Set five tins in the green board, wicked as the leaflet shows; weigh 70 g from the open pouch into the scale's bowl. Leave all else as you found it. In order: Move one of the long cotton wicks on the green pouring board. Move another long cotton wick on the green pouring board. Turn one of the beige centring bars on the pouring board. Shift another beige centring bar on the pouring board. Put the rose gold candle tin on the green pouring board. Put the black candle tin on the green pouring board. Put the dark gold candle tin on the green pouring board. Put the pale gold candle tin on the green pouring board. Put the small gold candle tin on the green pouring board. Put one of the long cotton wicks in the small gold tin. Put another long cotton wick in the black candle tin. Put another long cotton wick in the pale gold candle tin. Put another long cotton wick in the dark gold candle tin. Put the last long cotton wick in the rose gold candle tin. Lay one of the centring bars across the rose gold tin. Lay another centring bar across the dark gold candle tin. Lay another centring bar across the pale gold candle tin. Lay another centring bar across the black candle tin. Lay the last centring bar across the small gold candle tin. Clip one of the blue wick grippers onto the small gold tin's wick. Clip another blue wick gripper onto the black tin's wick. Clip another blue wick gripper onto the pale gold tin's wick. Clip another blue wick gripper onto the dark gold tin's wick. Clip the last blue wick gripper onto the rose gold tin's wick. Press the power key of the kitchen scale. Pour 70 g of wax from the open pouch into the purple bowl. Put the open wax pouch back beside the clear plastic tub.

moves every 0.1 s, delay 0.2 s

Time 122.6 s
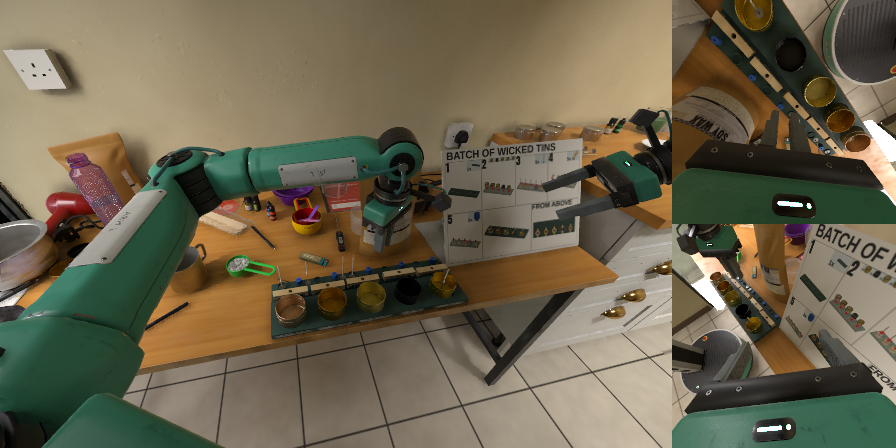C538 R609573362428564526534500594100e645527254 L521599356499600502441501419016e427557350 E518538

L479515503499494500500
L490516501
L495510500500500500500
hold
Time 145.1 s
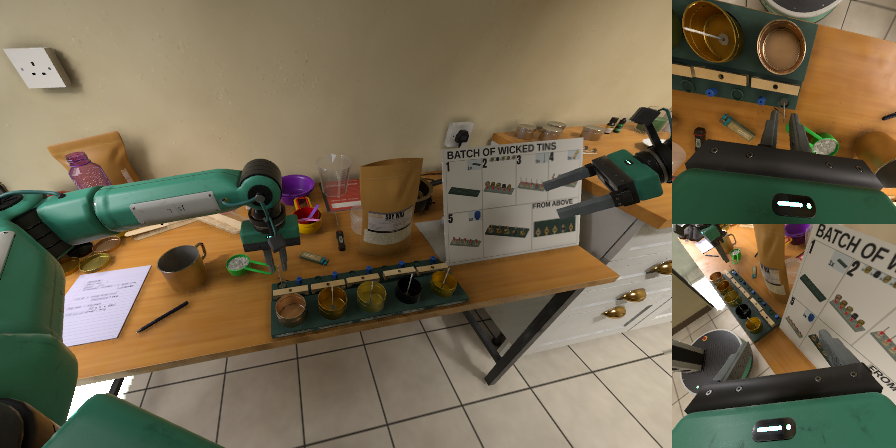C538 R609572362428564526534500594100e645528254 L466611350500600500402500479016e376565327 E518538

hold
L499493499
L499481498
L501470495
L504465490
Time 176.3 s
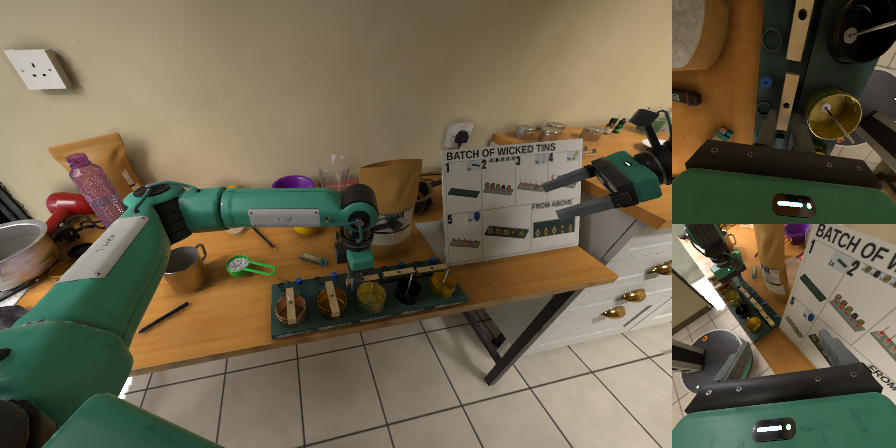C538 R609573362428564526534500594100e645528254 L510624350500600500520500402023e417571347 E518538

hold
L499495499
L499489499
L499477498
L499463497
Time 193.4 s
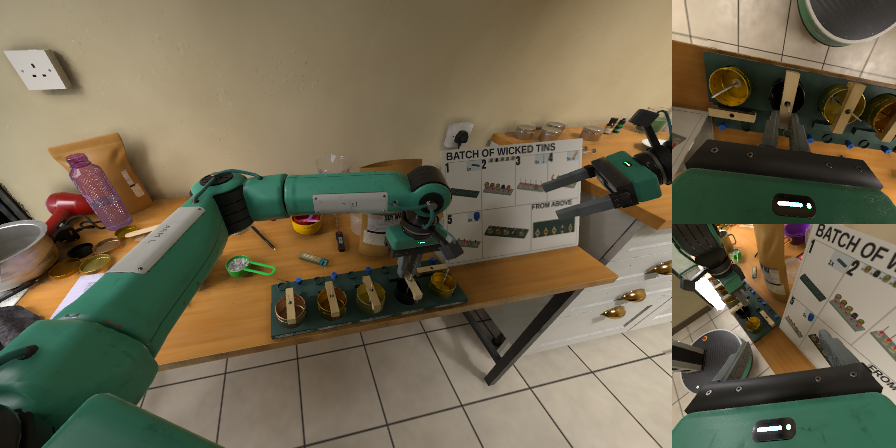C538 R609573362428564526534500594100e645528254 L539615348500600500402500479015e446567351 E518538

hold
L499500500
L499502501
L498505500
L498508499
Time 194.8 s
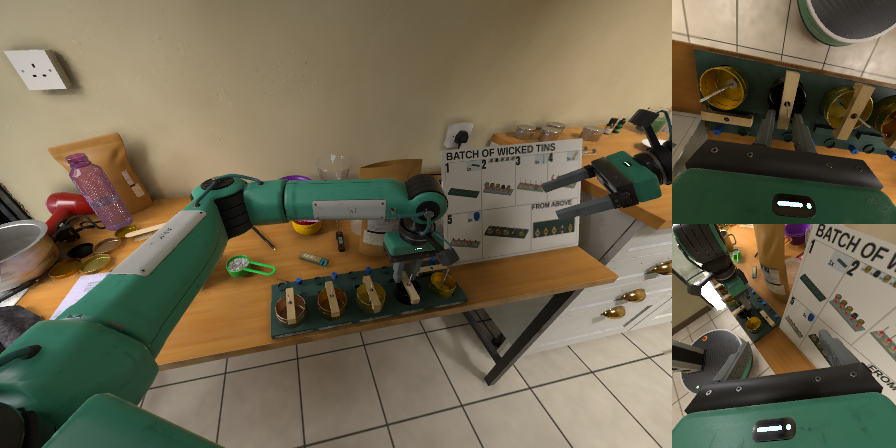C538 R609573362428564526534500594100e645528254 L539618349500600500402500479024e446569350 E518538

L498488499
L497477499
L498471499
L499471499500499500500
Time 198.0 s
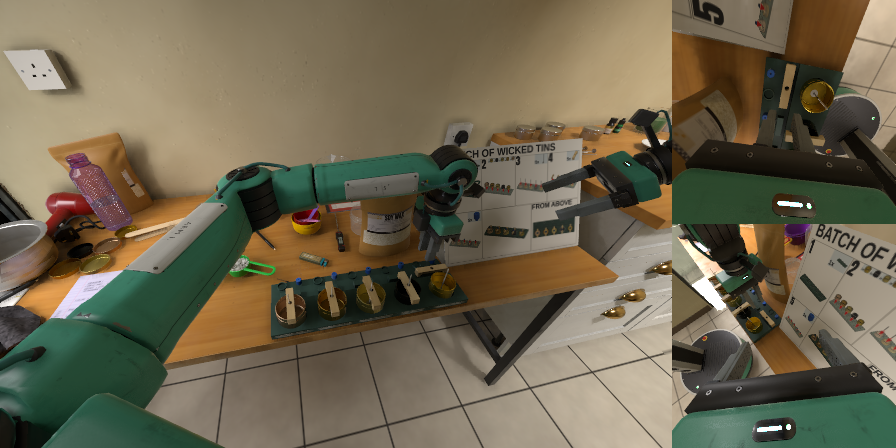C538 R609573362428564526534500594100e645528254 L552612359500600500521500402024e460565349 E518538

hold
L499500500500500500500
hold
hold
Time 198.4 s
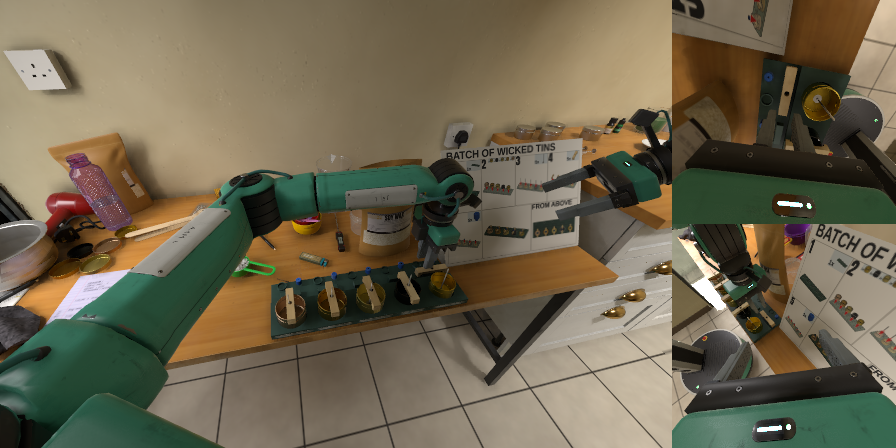C538 R609573362428564526534500594100e645528254 L553615359500600500520500402024e460567349 E518538

L501500499
L502503499
L502509499
L501513499
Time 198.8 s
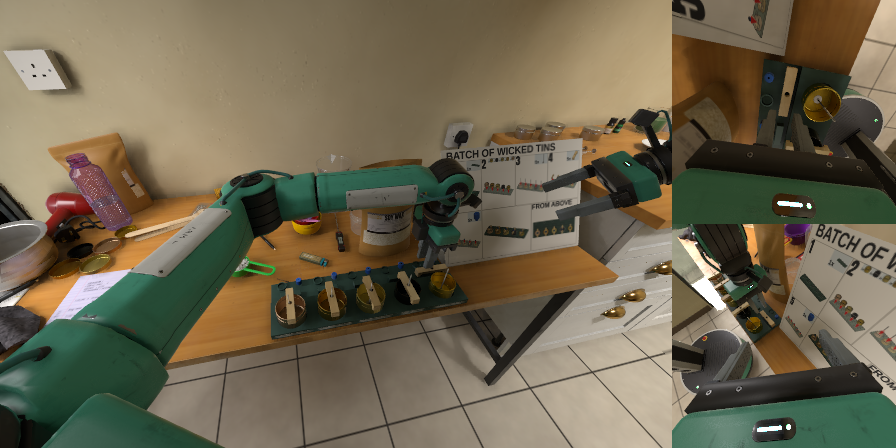C538 R609573362428564526534500594100e645528254 L553616359500600500520500402024e461567349 E518538

L499515499
L498515500
L498511500
L499505500
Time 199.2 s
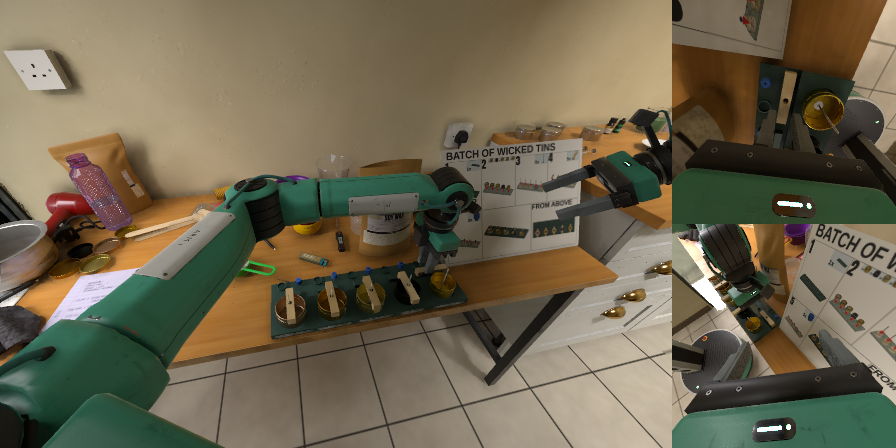C538 R609573362428564526534500594100e645528254 L554621359500600500520500402024e461569348 E518538

L499501499
hold
hold
hold
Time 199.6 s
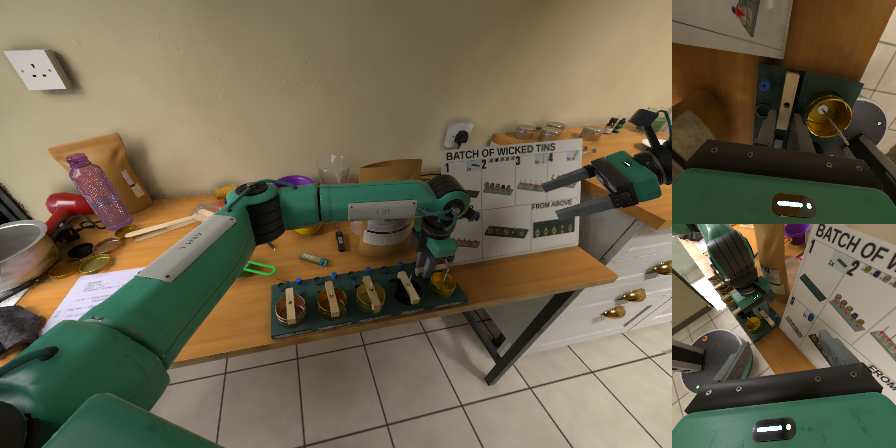C538 R609573362428564526534500594100e645528254 L554624359500600500520500402024e461571348 E518538

L499499500500500500476
hold
hold
hold
L499495499
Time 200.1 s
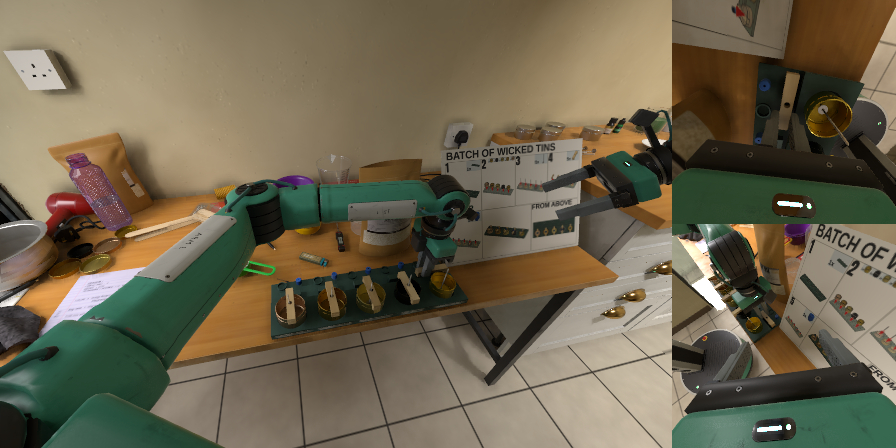C538 R609573362428564526534500594100e645528254 L554624359500600500520500402015e461571348 E518538

L499489499
L499477499
L499464500
L500458498
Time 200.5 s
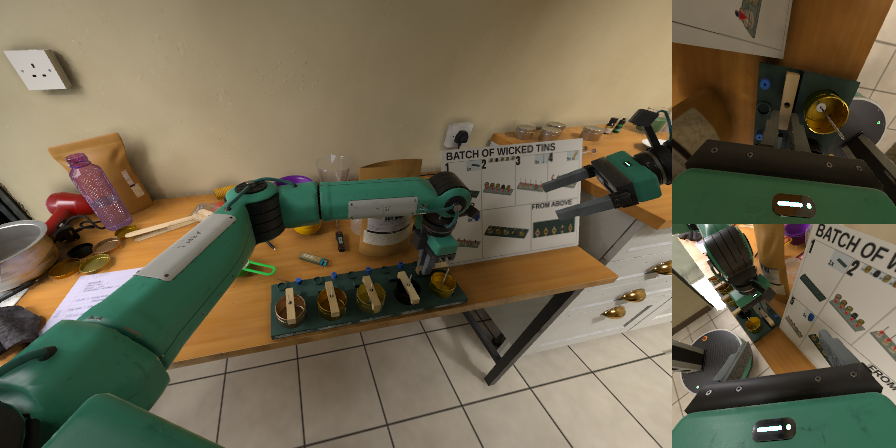C538 R609573362428564526534500594100e645528254 L554620359500600500520500402015e461569348 E518538

L501462496
L501473496500504500500
L500485497500511500500
L499493498500517500500
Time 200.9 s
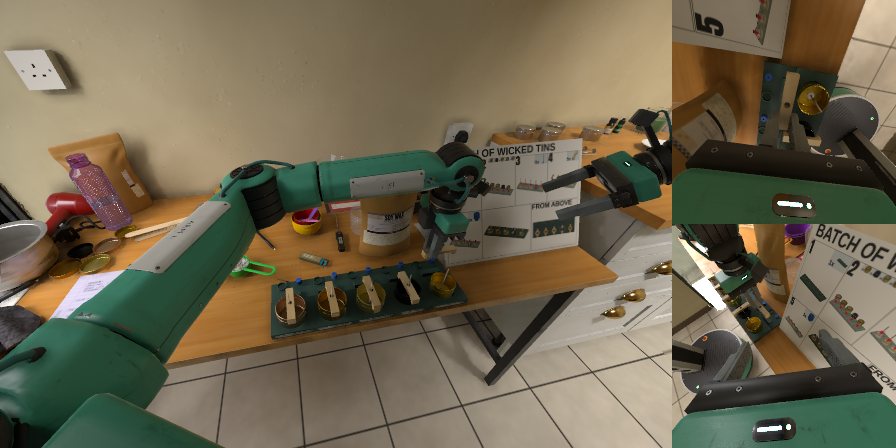C538 R609573362428564526534500594100e645528254 L554605358500600500518500402015e462561349 E518538

L498495499500519500500
L499495499500519500500
L499495498500519500500
L500496498500518500500
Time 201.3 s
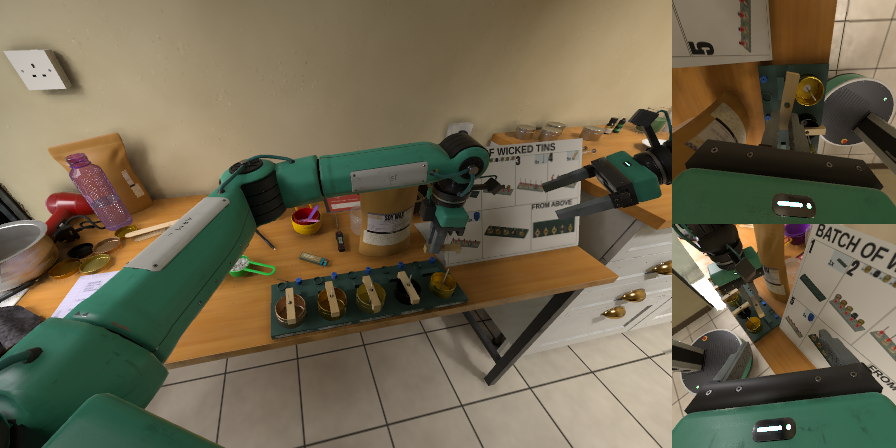C538 R609573362428564526534500594100e645528254 L554602358500600500492500400015e462559349 E518538

L500496498500518500500
L500496497500519500500
L500496496500519499500
L500496497500519499500
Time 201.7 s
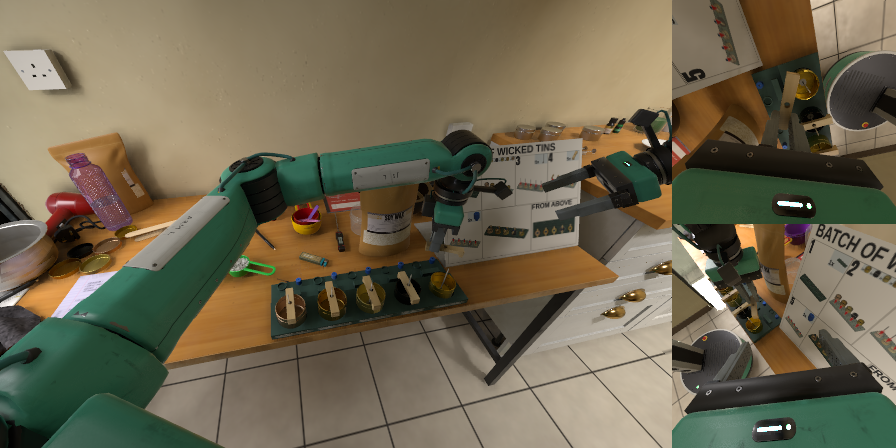C538 R609573362428564526534500594100e645528254 L555601357500600500469500405015e463559348 E518538

L499497498500519500500
L499498497500519500500
L499498496500518500500
L499498496500518500500
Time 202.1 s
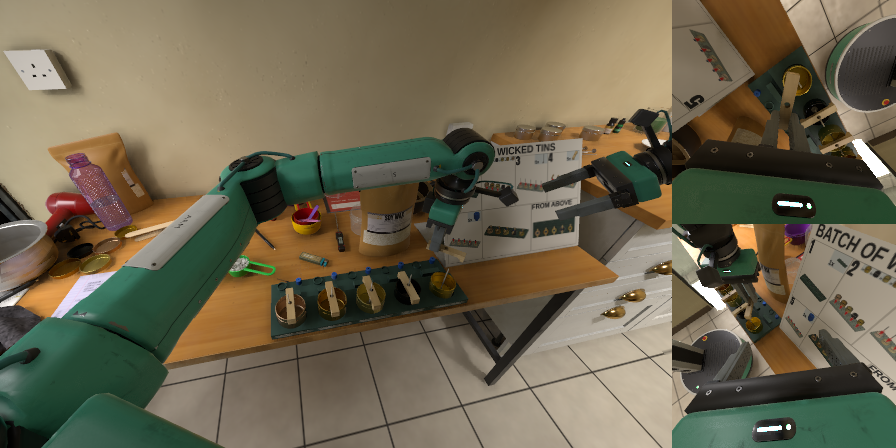C538 R609573362428564526534500594100e645528254 L555600356500600500441500420015e463558348 E518538

L500499496500518500500
L500500496500519500500
L500499496500519500500
L500499497500519500500
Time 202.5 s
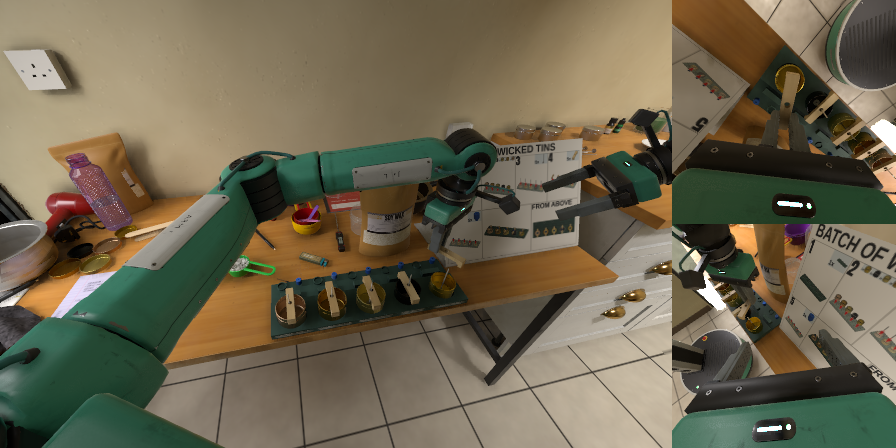C538 R609573362428564526534500594100e645528254 L555600355500600500421500439015e463558348 E518538

L500499497500518500500
L499499497500518500500
L499499496500519500500
L500501496500516500500
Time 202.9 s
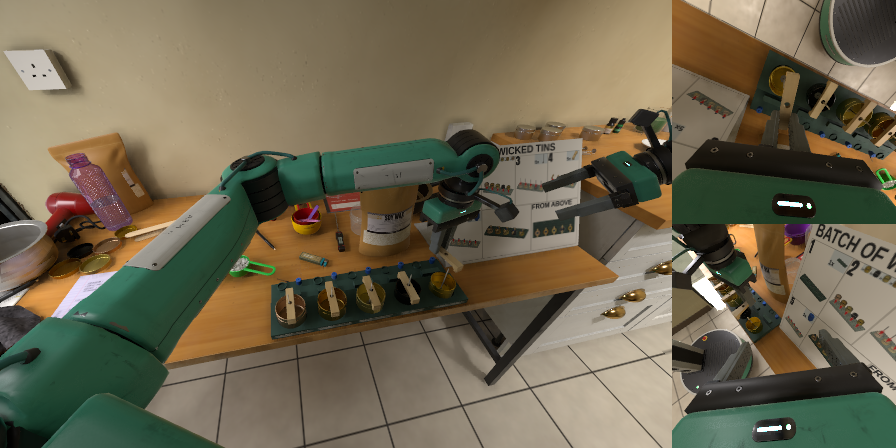C538 R609573362428564526534500594100e645528254 L556600354500600500407500462015e464558348 E518538

L500504495500511500500
L500506495500506500500
L500504496
L500502497
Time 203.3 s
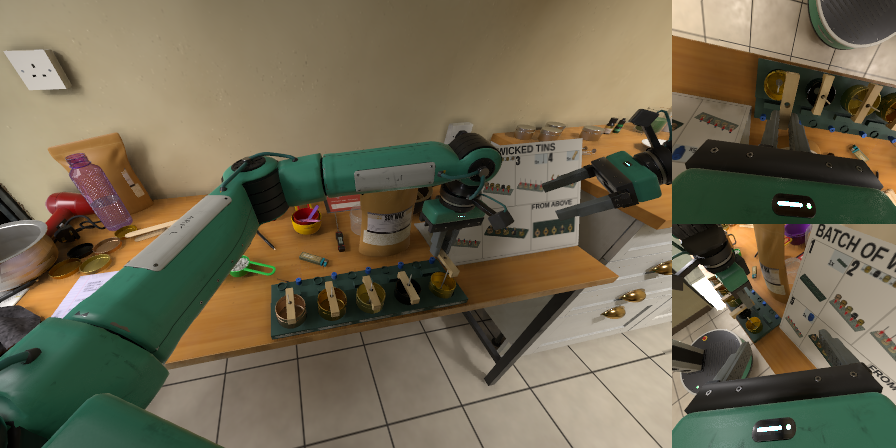C538 R609573362428564526534500594100e645528254 L556601352499600500402499479015e464558348 E518538

hold
hold
hold
L505500501
L511502502
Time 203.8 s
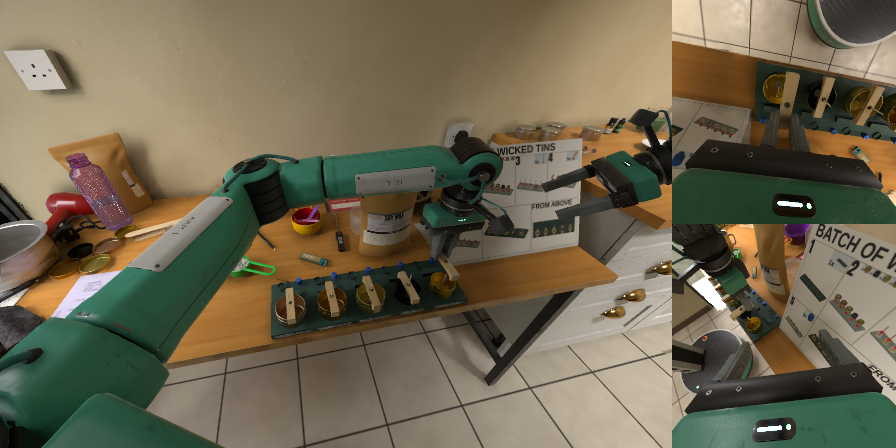C538 R609573362428564526534500594100e645528254 L556602351500600500402500480015e464559348 E518538

L509503501
L503504500
L499508500500500499500
L498513500
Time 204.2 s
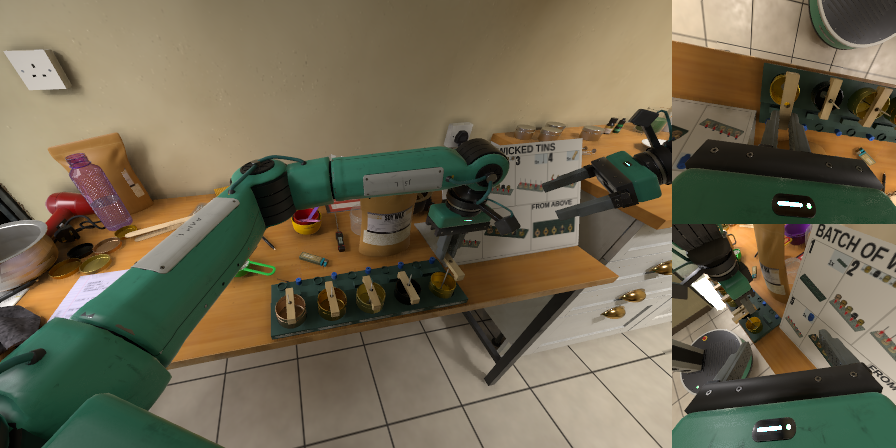C538 R609573362428564526534500594100e645528254 L560603352499600500402499480015e467559347 E518538

L499515500
L500514499
L499514499
L498514499
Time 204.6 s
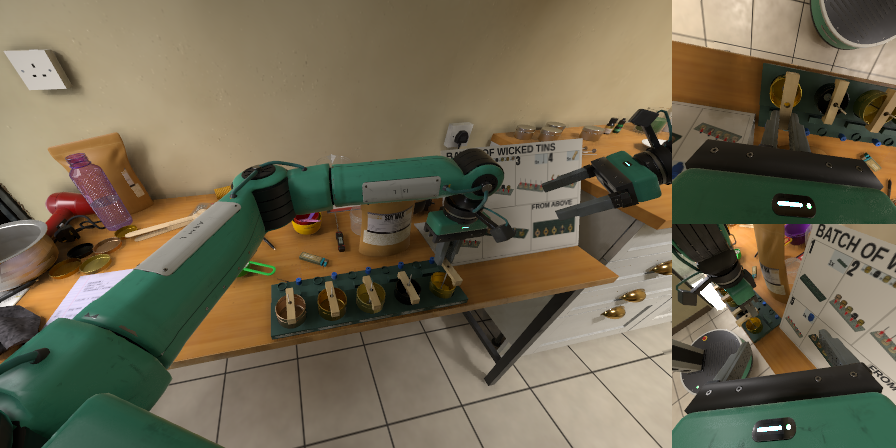C538 R609573362428564526534500594100e645528254 L560609352500600500402500480015e467563347 E518538

L498511499
L499506499
hold
hold
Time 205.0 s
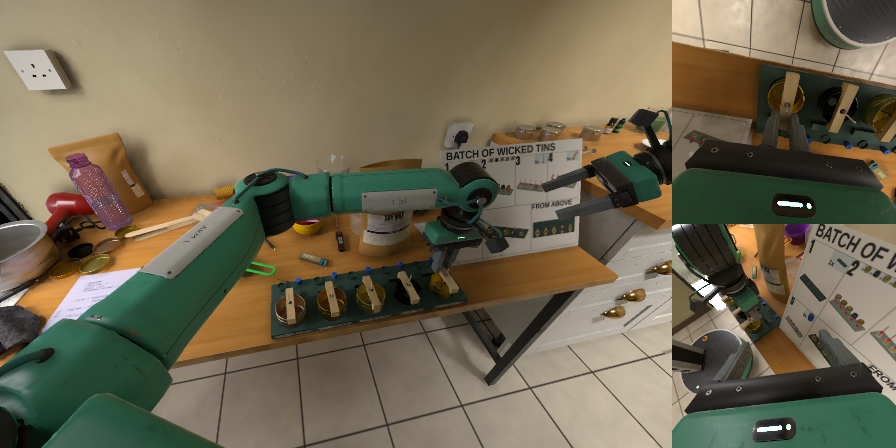C538 R609573362428564526534500594100e645528254 L560615352500600500402500480015e467565347 E518538

hold
L500500500
L500502501
L499505500
L499507500
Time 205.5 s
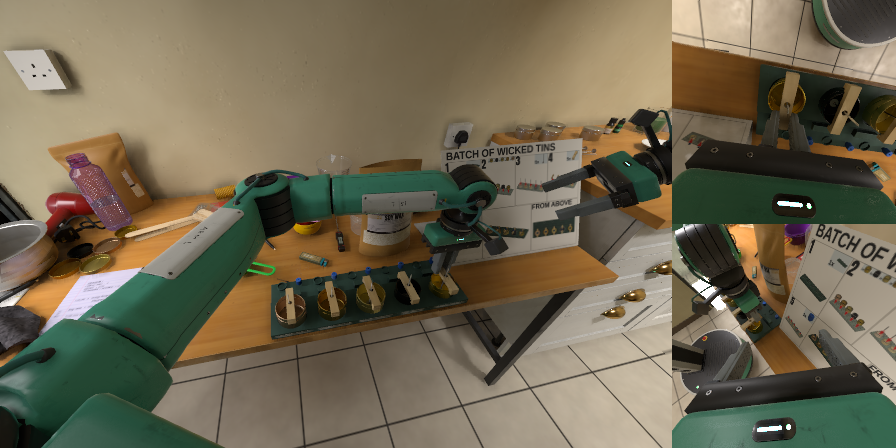C538 R609573362428564526534500594100e645528254 L560616353500600500402500480015e467566347 E518538

L499506500
hold
L499500499
hold
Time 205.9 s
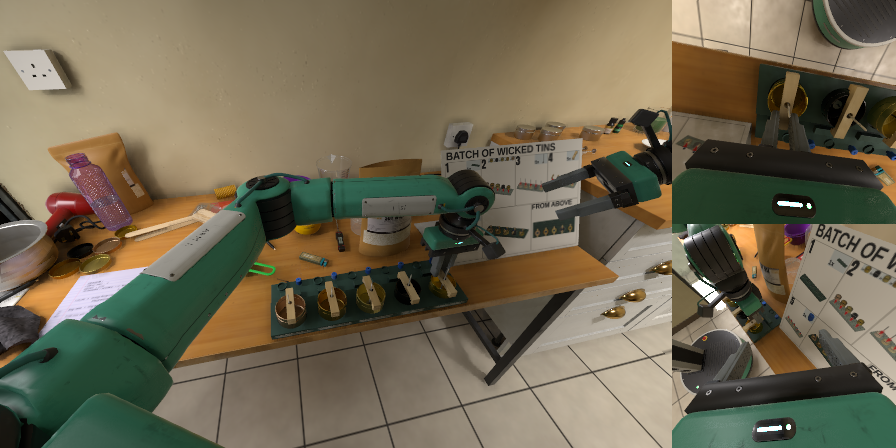C538 R609573362428564526534500594100e645528254 L560618353500600500402500480015e467567347 E518538

hold
L499500499500500500515
L499500499500500500509
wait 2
L499493499
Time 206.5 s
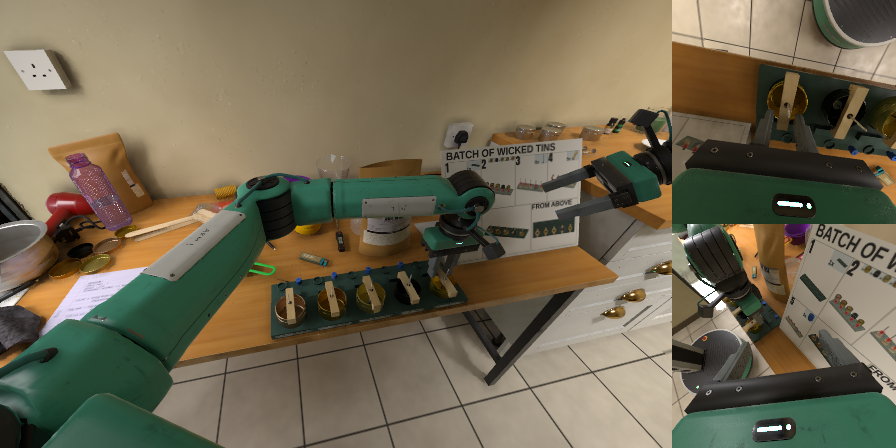C538 R609573362428564526534500594100e645528254 L560618353500600500402500480024e467567347 E518538

L499481499
L499472500
L499469500
L499473502501504500500
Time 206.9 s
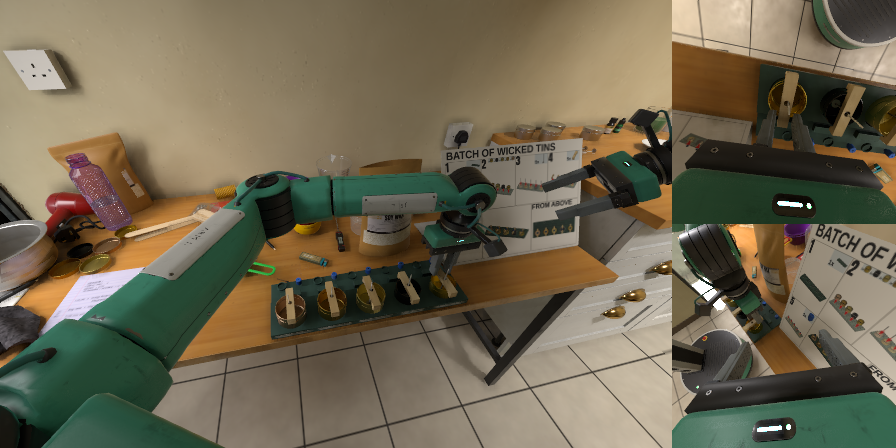C538 R609573362428564526534500594100e645528254 L560615353500600500402500480024e467565347 E518538

L499483503502511500500
L500491505502516499500
L500495507502517499500
L500496509502517499500
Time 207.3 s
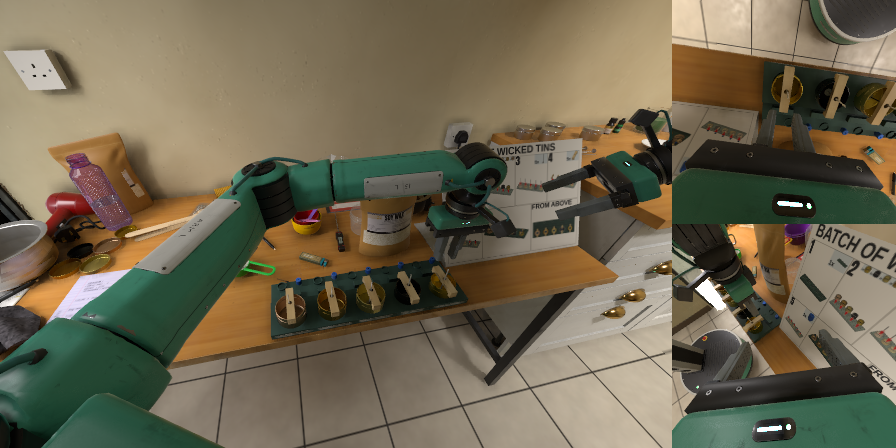C538 R609573362428564526534500594100e645528254 L560605354500600501401500490024e468559347 E518538

L500496509502517499500
L500497509503517499500
L499499509503518499500
L499500508502518499500
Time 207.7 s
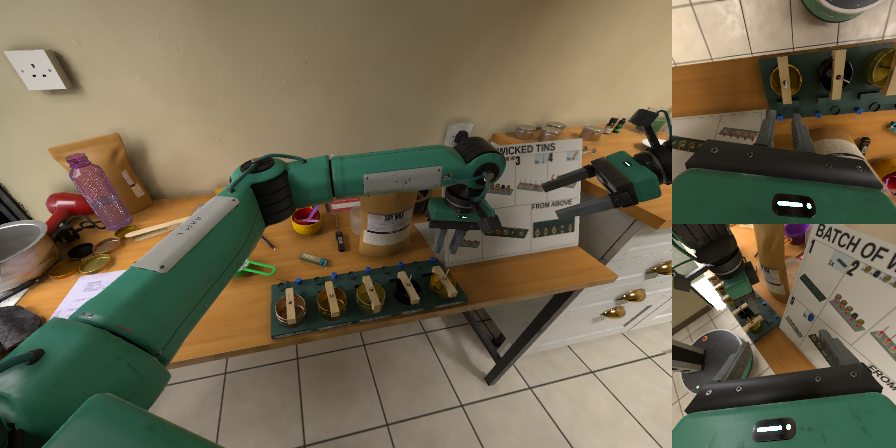C538 R609573362428564526534500594100e645528254 L561603358502600504401502515024e467558347 E518538

L500500508502517499500
L500499508503517499500
L500499509503517499500
L500499509502518499500
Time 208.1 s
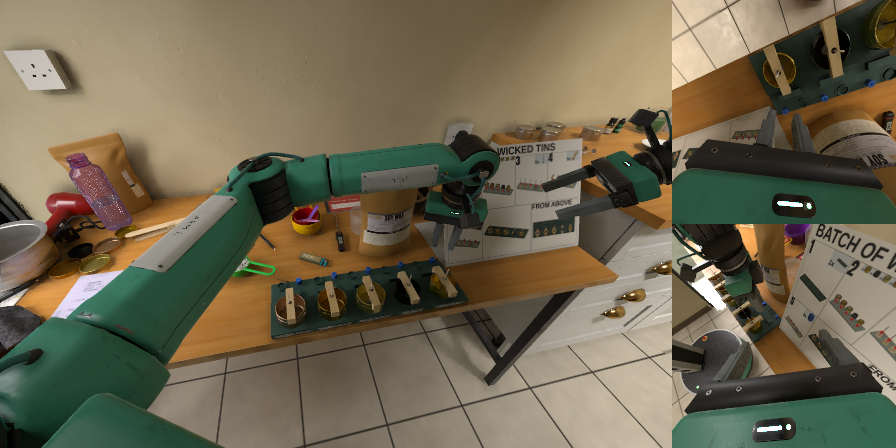C538 R609573362428564526534500594100e645528254 L561604361505600506408502540024e466558348 E518538

L500500509502517499500
L500501508503517499500
L500503508503517499500
L500509508502514499500
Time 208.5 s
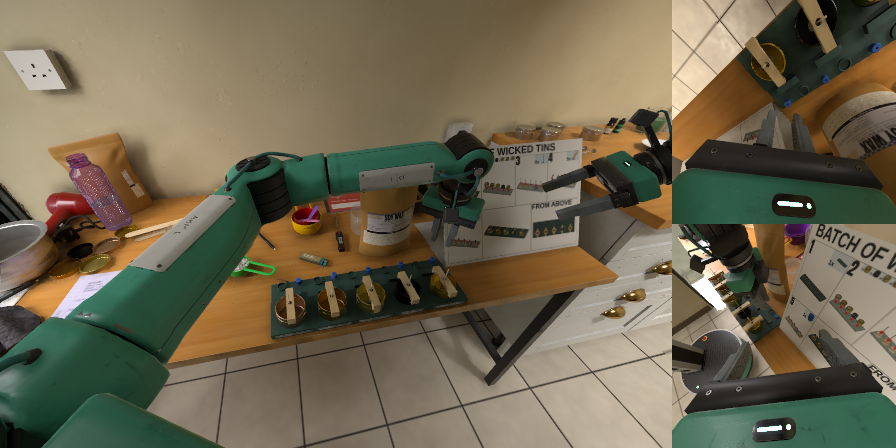C538 R609573362428564526534500594100e645528254 L562604365508599508422501562024e465558348 E518538

L500516508501508500500
L499523506
L498526503
L498521501
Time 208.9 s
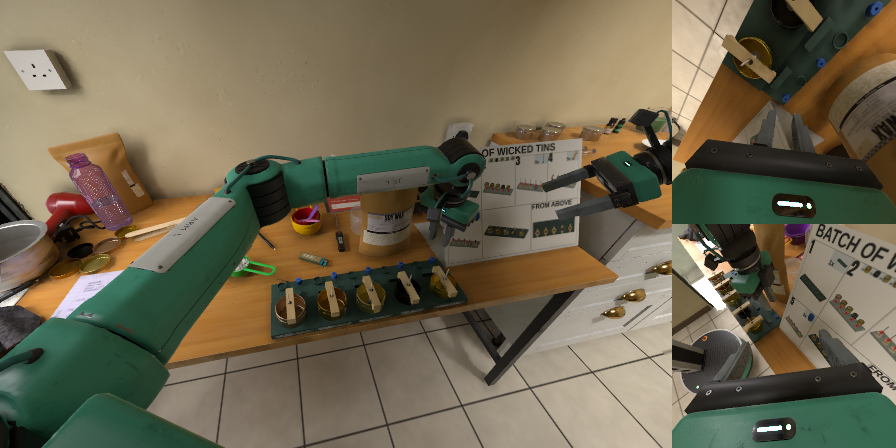C538 R609573362428564526534500594100e645528254 L562609369510599509433500575024e465561348 E518538

L498512500
L499504500
L499500500
hold
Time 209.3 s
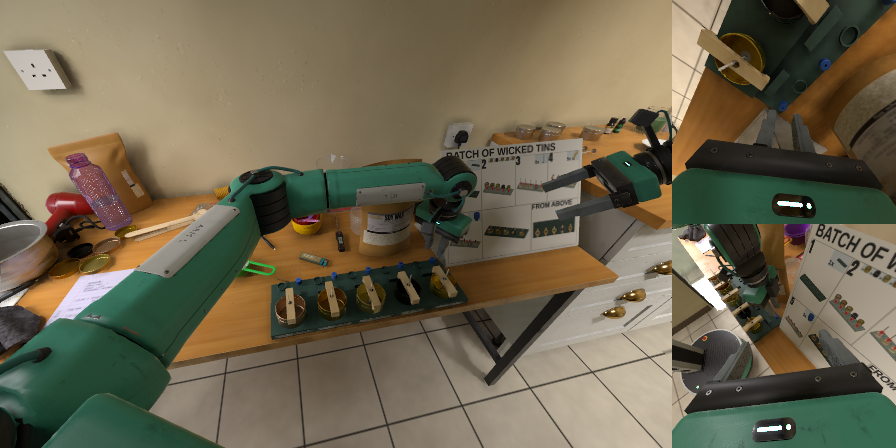C538 R609573362428564526534500594100e645528254 L562617370510599509433500574024e465565348 E518538

hold
L500502498500500499503
L500506497
L500515498500500500496
L500520499
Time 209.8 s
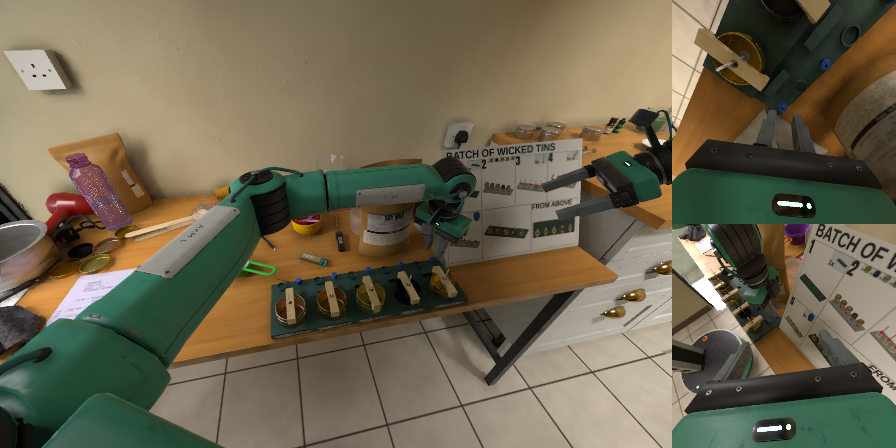C538 R609573362428564526534500594100e645528254 L562618370510599509433500574027e464566348 E518538

L500516499
L499507499
L499501499
hold
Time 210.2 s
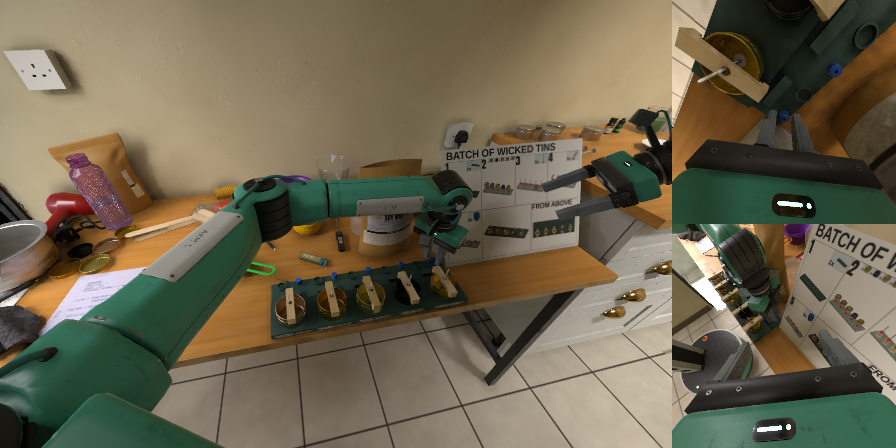C538 R609573362428564526534500594100e645528254 L563625369510599509433500574022e465569347 E518538

hold
L499499499500500500478
hold
hold
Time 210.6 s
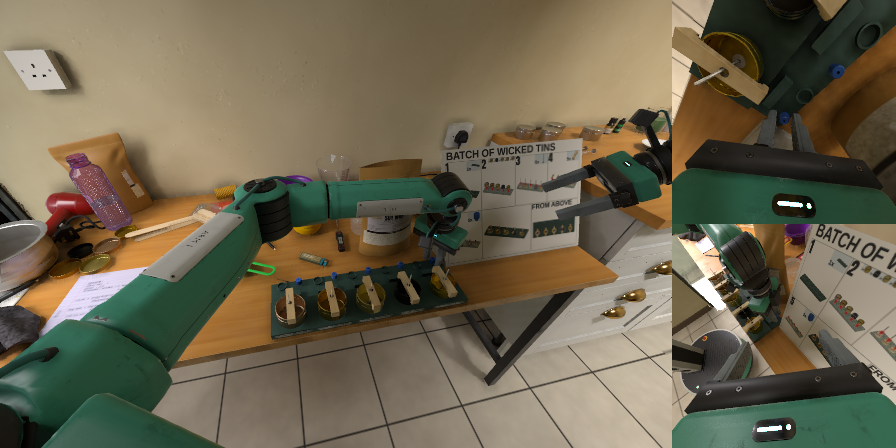C538 R609573362428564526534500594100e645528254 L563625369510599509433500574013e465569348 E518538

hold
L499498499
L499493499
L499485498
L499473498
L498462498
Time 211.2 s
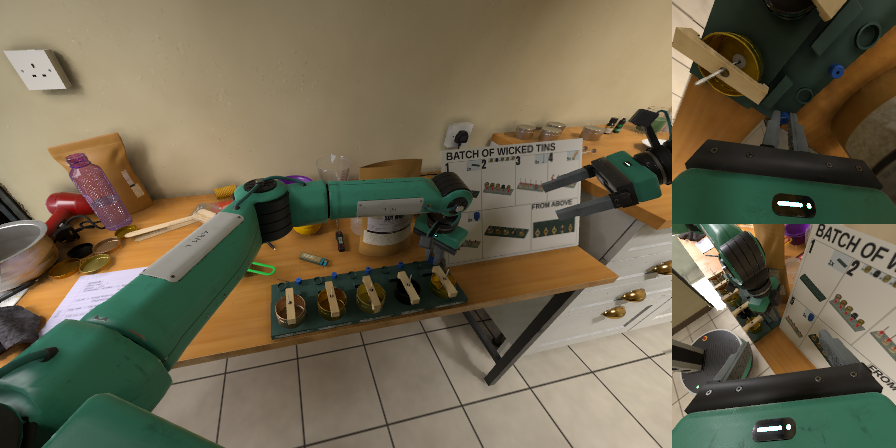C538 R609573362428564526534500594100e645528254 L563623369510599509433500574012e465567348 E518538

L497455496
L497455493
L498462483
L498471471
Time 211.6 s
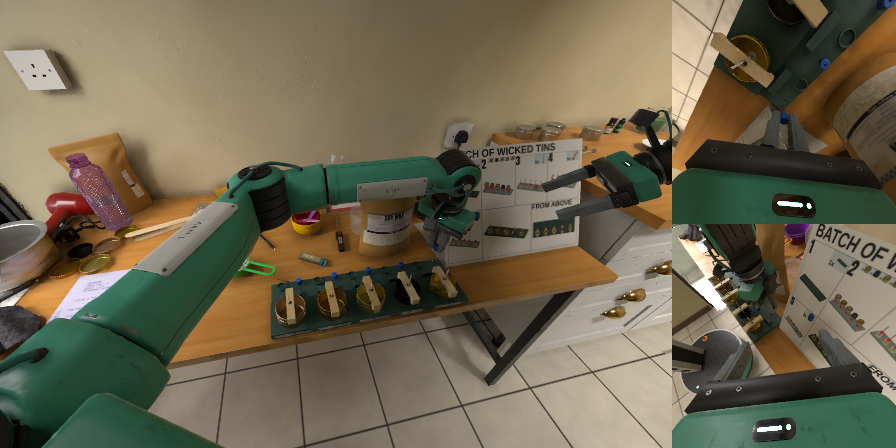C538 R609573362428564526534500594100e645528254 L562610368510599509433500574012e465561348 E518538

L498484460
L498494457
L499505465
L499511478
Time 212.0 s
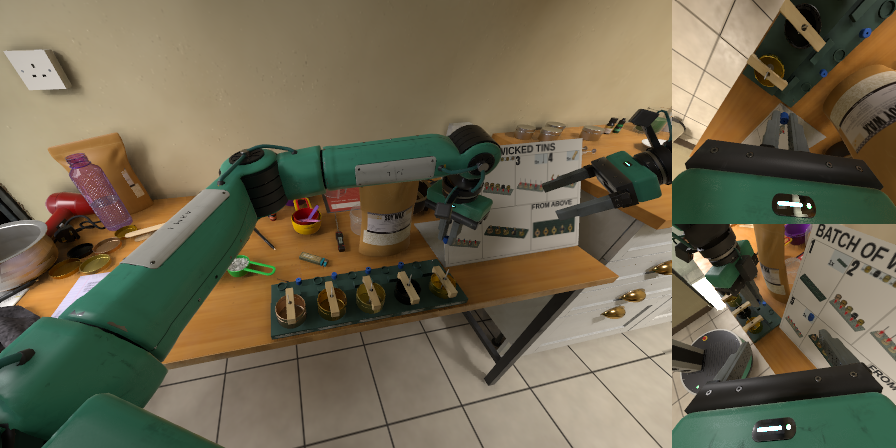C538 R609573362428564526534500594100e645528254 L562598355510599510433500574012e464554348 E518538

L499510489
L499505495
hold
hold
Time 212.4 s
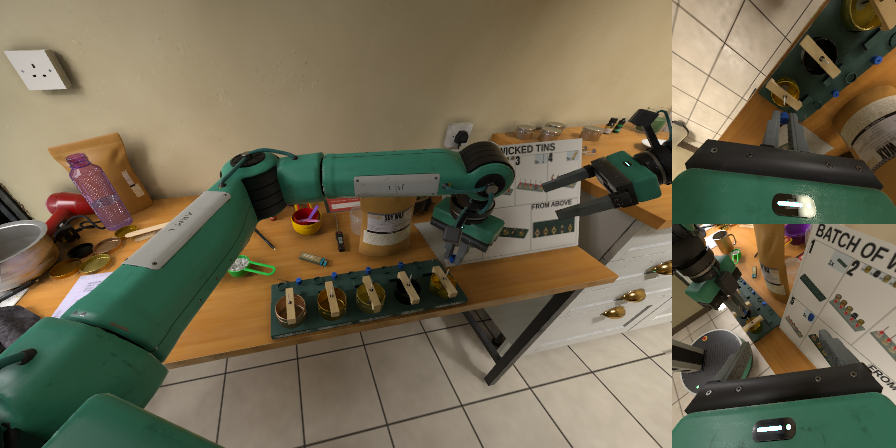C538 R609573362428564526534500594100e645528254 L562601347510599509433500574012e464556348 E518538

hold
L498502498
L496505497
L496506497
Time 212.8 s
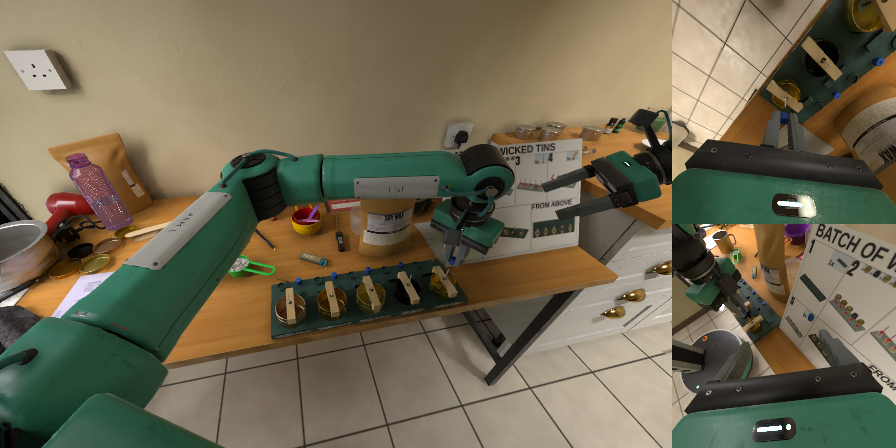C538 R609573362428564526534500594100e645528254 L562602346510599509433500574012e464557348 E518538

L498504499
hold
L499500499
hold
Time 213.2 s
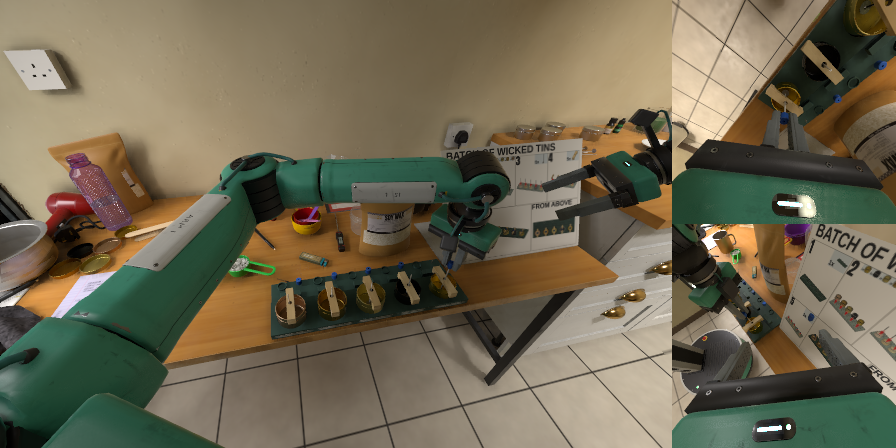C538 R609573362428564526534500594100e645528254 L561604346510599509433500574012e463558348 E518538

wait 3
L498498500
L497499500
L497501500
L498504499
L499506500
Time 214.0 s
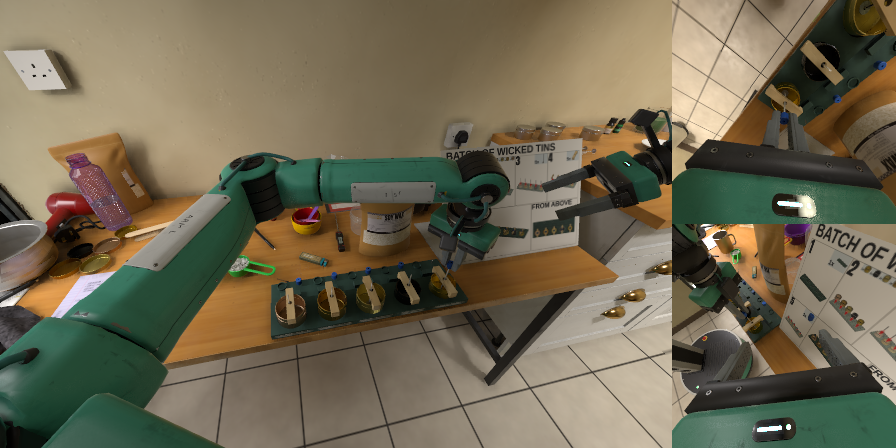C538 R609573362428564526534500594100e645528254 L561604346510599509433500574012e463558349 E518538

L500507500
hold
hold
hold
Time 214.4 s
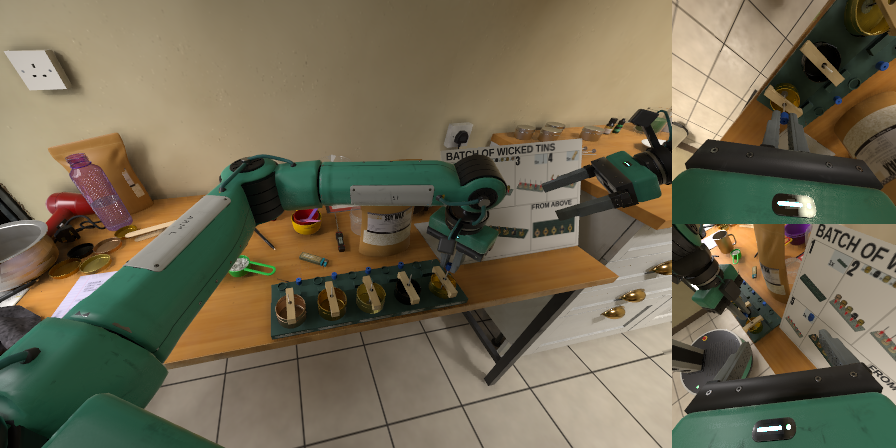C538 R609573362428564526534500594100e645528254 L561606346511599509433500574012e463559349 E518538

L499497500e502505500
Re498499503 L499490500e502500499
L500488500
L501489499
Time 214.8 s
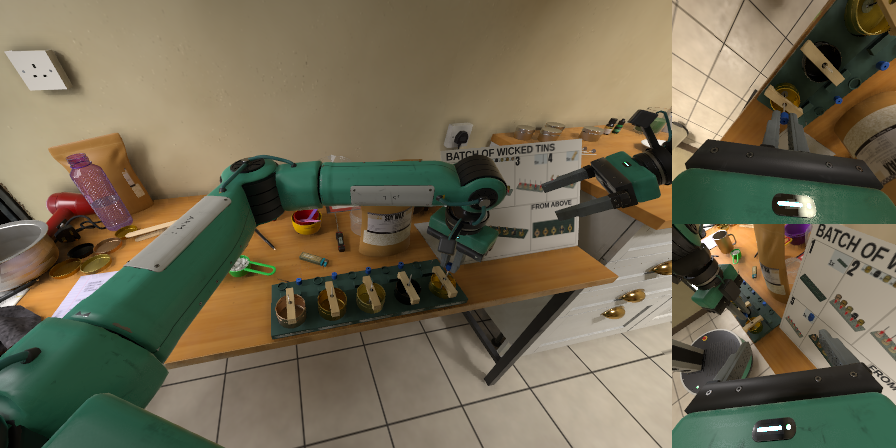C538 R609574362428564526534501594100e645528254 L561605346510599509433500574012e463560348 E518538

L500493499
hold
hold
hold
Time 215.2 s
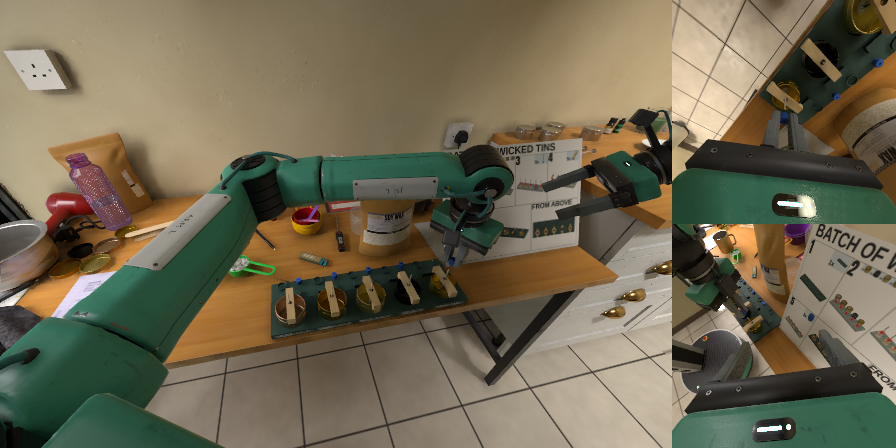C538 R609573362428564526534500594100e645527254 L561602346510599509433500574012e464557348 E518538

L499501499
L498503499
L498504499
L499504500
hold
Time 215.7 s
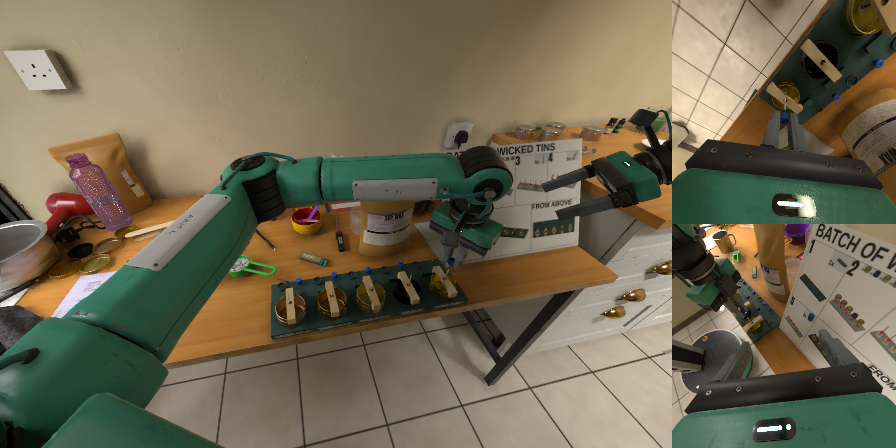C538 R609573362428564526534500594100e645527254 L561602346510599509433500574012e463558348 E518538

hold
hold
L498500500
L498502500
L498503499
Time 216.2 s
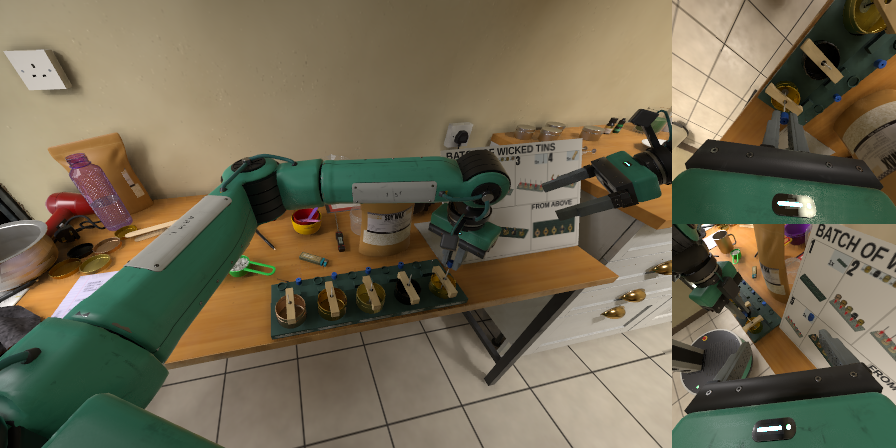C538 R609573362428564526534500594100e645527254 L561604346510599509433500574012e463559348 E518538

L499504499
L499506500
L499507501
L499505501
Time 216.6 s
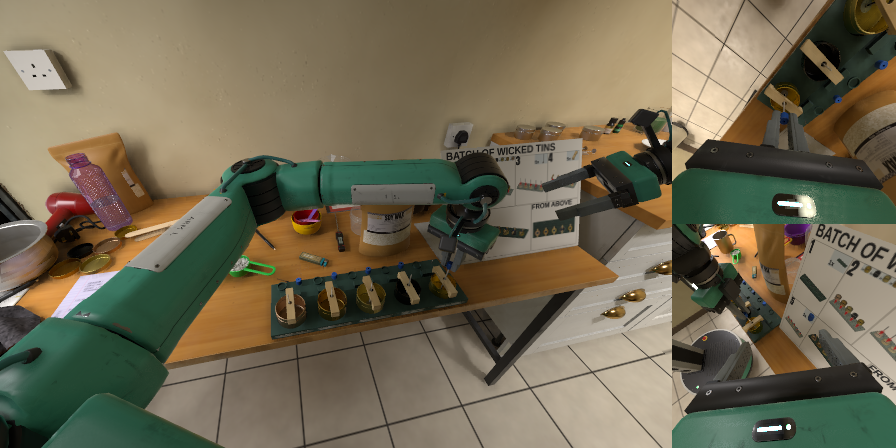C538 R609573362428564526534500594100e645527254 L561606346510599509433500574012e463560348 E518538

hold
hold
hold
L499509499
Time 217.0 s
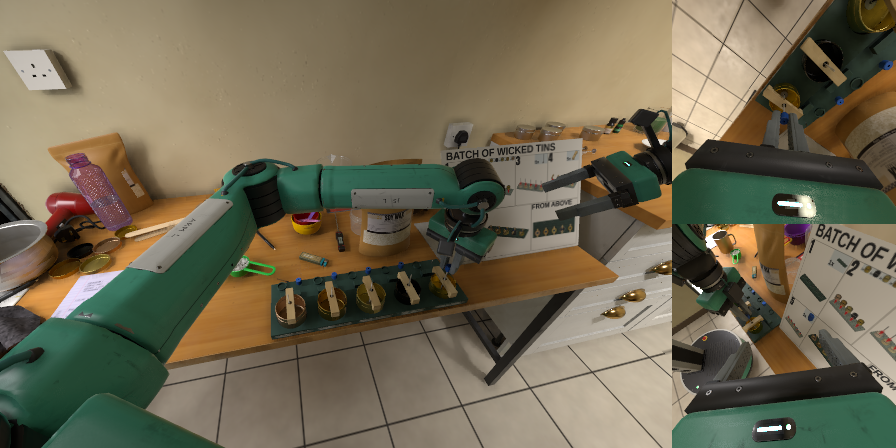C538 R609573362428564526534500594100e645527254 L561608347510599509433500574012e463561348 E518538

L499518500
L499517499
L500510499
L500508499
